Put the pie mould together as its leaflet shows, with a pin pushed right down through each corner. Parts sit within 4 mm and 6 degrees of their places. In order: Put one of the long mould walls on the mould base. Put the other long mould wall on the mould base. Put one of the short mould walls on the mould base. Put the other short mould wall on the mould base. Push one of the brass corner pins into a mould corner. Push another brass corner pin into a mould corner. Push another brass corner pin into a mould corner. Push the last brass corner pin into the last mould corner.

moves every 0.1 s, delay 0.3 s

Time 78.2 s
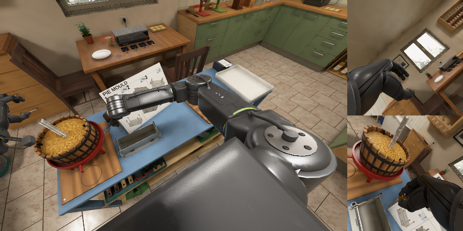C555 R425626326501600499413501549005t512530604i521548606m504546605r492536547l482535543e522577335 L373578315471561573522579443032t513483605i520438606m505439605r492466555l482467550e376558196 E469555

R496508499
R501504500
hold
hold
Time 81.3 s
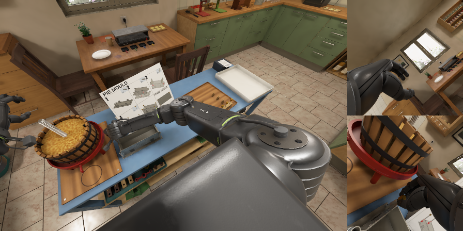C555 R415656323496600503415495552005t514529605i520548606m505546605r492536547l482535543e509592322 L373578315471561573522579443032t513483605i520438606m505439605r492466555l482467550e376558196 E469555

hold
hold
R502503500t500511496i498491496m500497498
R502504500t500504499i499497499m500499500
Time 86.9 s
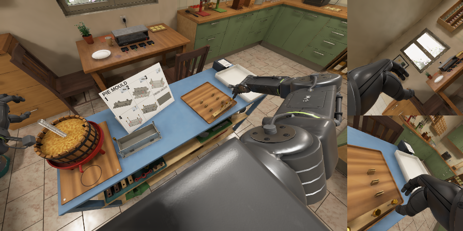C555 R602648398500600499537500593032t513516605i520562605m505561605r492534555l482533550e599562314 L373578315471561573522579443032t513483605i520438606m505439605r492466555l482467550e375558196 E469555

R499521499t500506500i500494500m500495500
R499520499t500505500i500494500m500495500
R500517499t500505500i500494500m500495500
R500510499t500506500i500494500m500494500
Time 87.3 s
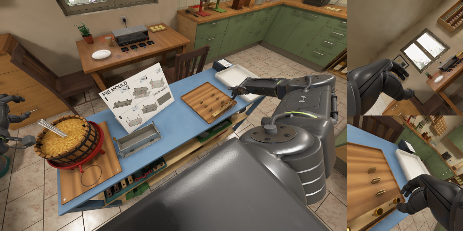C555 R602651398500600500537500593023t513521605i520556606m505557605r492534555l482533550e598563315 L373578315471561573522579443032t513483605i520438606m505439605r492466555l482467550e375558196 E469555

Rt500506500i500494500m500495500
Rt500506500i500494500m500494500
Rt500504499i499498499m500498499
Rt501510496i499496498m500496497r500500499l500500499
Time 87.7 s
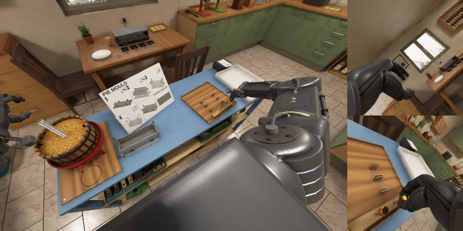C555 R602658398500600500537500593010t513528605i520549606m505551606r492534555l482533550e595567317 L373578315471561573522579443032t513483605i520438606m505439605r492466555l482467550e375558196 E469555

Rt502516494i498494497m499494496r500500497l500500498
Rt502517493i498493497m499493496
Rt501516494i498492497m499492497l501500498
Rr500500498l501500498
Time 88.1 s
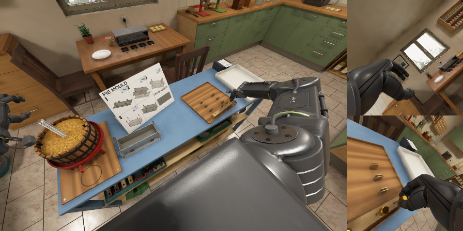C555 R602658398500600500537500593007t513529605i520548606m506550605r492534555l482533550e594567317 L373578315471561573522579443032t513483605i520438606m505439605r492466555l482467550e375558196 E469555

R500497498r500500498
R500487498r500500498l500500498
R500475499
R499461499r500500498l500500498
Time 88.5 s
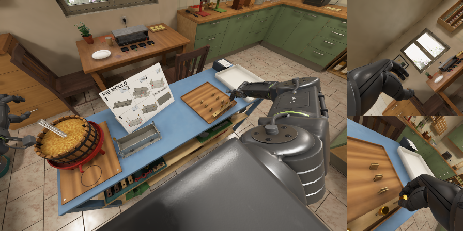C555 R602658398500600500537500593005t513530604i520548606m504549605r492534552l483533547e594567317 L373578315471561573522579443032t513483605i520438606m505439605r492466555l482467550e375558196 E469555

R497453498500499500500
R489450495500495500500
R479452491500489500500t501514495m500491496r499501498l500501499
R461460486500483500500
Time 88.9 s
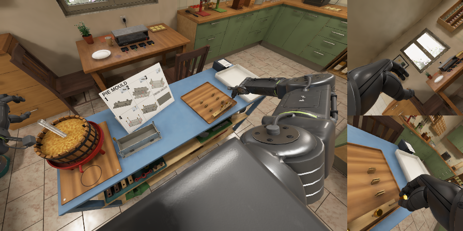C555 R602649398500600500537499593005t513531604i520547606m504549606r492534550l483533545e597563315 L373578315471561573522579443032t513483605i520438606m505439605r492466555l482467550e375558196 E469555

R445469481500478501500
R432479476499477501500
R425485474499477501500r500501499l500501499
R421489473499478501500
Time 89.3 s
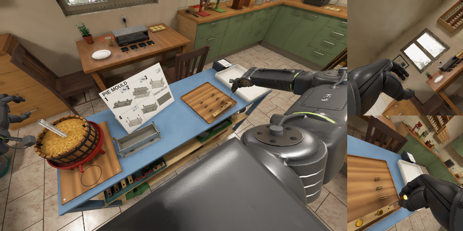C555 R593633396501600501524499597005t513530604i520547605m504549606r492534548l482534544e603554309 L373578315471561573522579443032t513483605i520438606m505439605r492466555l482467550e375558196 E469555

R421491472500479500500
R421493472500480501500
R421494472500480501500
R420495472499480501500
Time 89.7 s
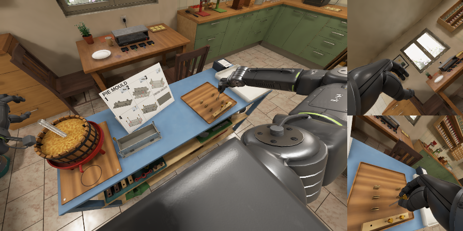C555 R567628387501600500497500600005t513530604i520547605m504549606r492535547l482535543e605551306 L373578315471561573522579443032t513483605i520438606m505439605r492466555l482467550e375558196 E469555

R420495472499481500500
R421496473499481500500
R421497473500481501500e471520529
R421497473500481501500
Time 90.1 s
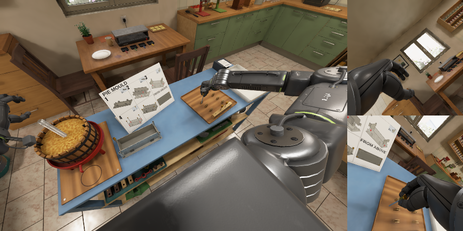C555 R539626378501600501473500596005t513530604i520547605m504549606r492535547l482535543e602554311 L373578315471561573522579443032t513483605i520438606m505439605r492466555l482467550e375558196 E469555

R422497473500481501500
R422498472500480500500
R422500472500479501500
R423503473500478501500
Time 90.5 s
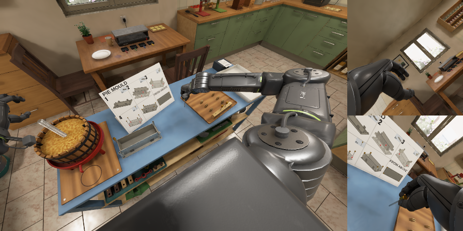C555 R515625370501600501454500589005t513530604i520547605m504549606r492535547l482535543e593562320 L373578315471561573522579443032t513483605i520438606m505439605r492466555l482467550e375558196 E469555

R426506474500477501500e445517523
R436510477500477500500
R449513481500479500500
R468514488500485501500
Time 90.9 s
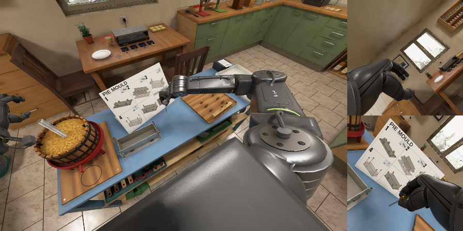C555 R483625359500600500431500572005t513530604i520547605m504549606r492535547l482535543e576570331 L373578315471561573522579443032t513483605i520438606m505439605r492466555l482467550e375558196 E469555

R483512493500491501500
R495508497t500514495i498492497r500501500
hold
R501501500
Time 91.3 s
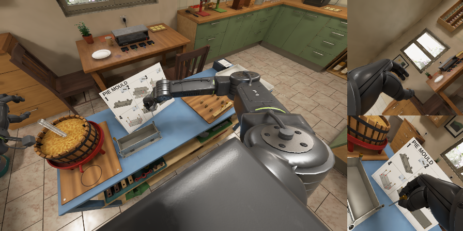C555 R467630354501600500416501555005t513530604i520547605m504549606r492535547l482535543e562574336 L373578315471561573522579443032t513483605i520438606m505439605r492466555l482467550e376558196 E469555

R501500500500500501500
hold
hold
R502506498501500501500
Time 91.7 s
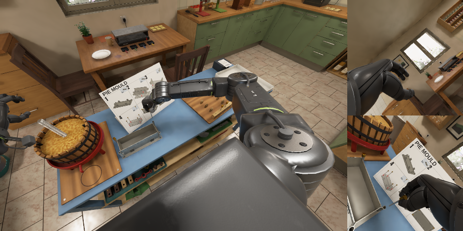C555 R465631353501600500415500553005t512530604i520547605m504549606r492536547l482535543e560575336 L373578315471561573522579443032t513483605i520438606m505439605r492466555l482467550e376558196 E469555

R502513498502500502500
R503518497502500503500
R503518498502500503500
R503516498502500503500
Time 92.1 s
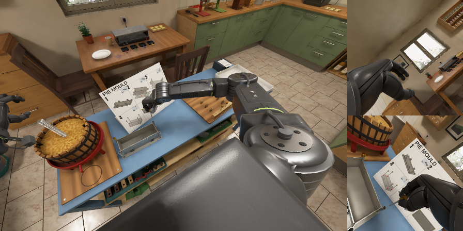C555 R465633353499600501415499553005t512530604i520547605m504549606r492536547l482535543e560576335 L373578315471561573522579443032t513483605i520438606m505439605r492466555l482467550e376558196 E469555

R502514499
R501513499
R501513499
R501516499
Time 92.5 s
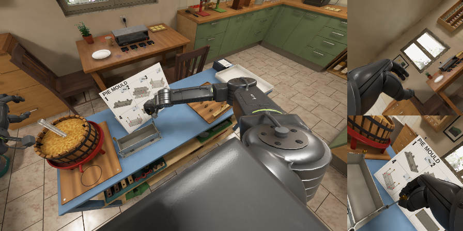C555 R466639353496600503415495553005t512530604i520547605m504549606r492536547l482535543e561579334 L373578315471561573522579443032t513483605i520438606m505439605r492466555l482467550e376558196 E469555

R501519499
R500521499
R501522499
R500521499
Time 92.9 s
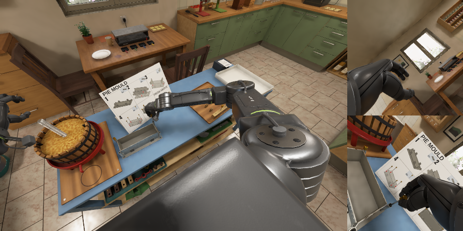C555 R466644353496600503415494552005t512530604i520547605m504549606r492536547l482535543e561582333 L373578315471561573522579443032t513483605i520438606m505439605r492466555l482467550e376558196 E469555

R501521499
R501518499e494506498
R501514499
R500509499
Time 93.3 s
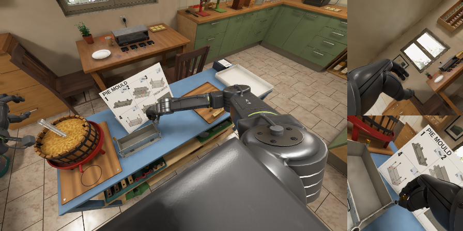C555 R466652353496600503415495553005t512530604i520547605m504549606r492536547l482535543e559586331 L373578315471561573522579443032t513483605i520438606m505439605r492466555l482467550e376558196 E469555

R501506500
R501503500
hold
hold
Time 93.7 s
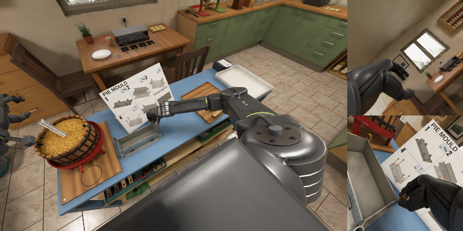C555 R466658353495600503415494553005t512530604i520547605m504549606r492536547l482535543e558588331 L373578315471561573522579443032t513483605i520438606m505439605r492466555l482467550e376558196 E469555

hold
R501503499t500507498i499496499m500495498
Rt501500500i500500501m500499500
Rt500499500i500501500m500501500
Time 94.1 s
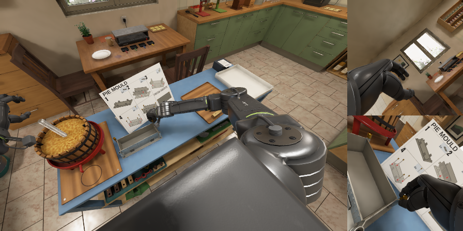C555 R466658353495600504415494553005t512530604i520547605m504549606r492536547l482535543e557588331 L373578315471561573522579443032t513483605i520438606m505439605r492466555l482467550e375558196 E469555

R501500499t500499500i500502500m500502500
R502487500500501500500t500499500i500502499m500503500
R506473501500502500500t500498500i500503500m500503500
R516464504500506500500t500492500i500509500m500508500r500500501l500500502
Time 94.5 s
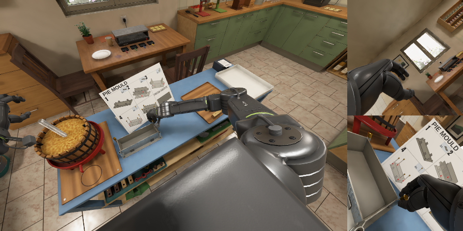C555 R466658353495600504415494553008t512528605i520548606m504550606r492536547l482535543e557588330 L373578315471561573522579443032t513483605i520438606m505439605r492466555l482467550e376558196 E469555

R528463507500510500500t500489500i500512500m500510500r500498505l500499503
R545469513499514500500m501508500r500499504l500498505
R559476517499517499500t501495500
R570484520499518499500r500498503l500500502e549473487
